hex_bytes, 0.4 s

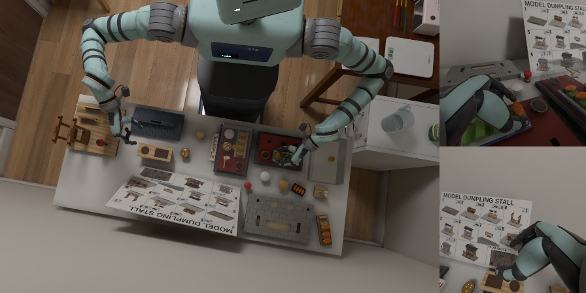R -272 938 170, 62 75 -24, -36 0 -93, 26, tips 13 12 104, 12 66 105, 5 36 62. L 234 1127 122, -70 70 12, 17 0 99, 21, tips 13 -17 105, 13 -62 105, 5 -37 61. Base. Camera 1184, 0 99 14, 100 0 0

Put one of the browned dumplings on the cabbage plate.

800800800800800800AC58008008008008008008008008007D280482E800800800C42800800800800800800800800800800800800
